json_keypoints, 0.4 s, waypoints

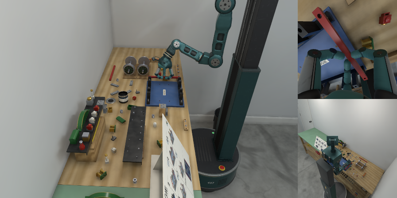R 390 -5 45, 2 2 -100, -87 -49 -3, 17, tips 0 -16 133, 17 10 136, -13 7 135. Base. Camera 434 1378 854, 3 -81 -58, -100 -5 1
{"arm": {"points": [387.6, -7.3, 164.5, 405.9, 4.4, 45.0, 373.8, -13.6, 44.0], "thumb": [0.0, -16.1, 133.3], "index": [16.6, 9.6, 136.3], "middle": [-12.9, 7.4, 135.1]}, "base": [0.0, 0.0, 0.000]}

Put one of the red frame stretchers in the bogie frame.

{"arm": {"points": [387.8, -8.3, 162.8, 400.3, 0.1, 43.2, 381.2, -10.6, 42.5], "thumb": [0.0, -14.2, 131.9], "index": [5.2, 3.3, 129.1], "middle": [-5.0, 2.7, 129.0]}}
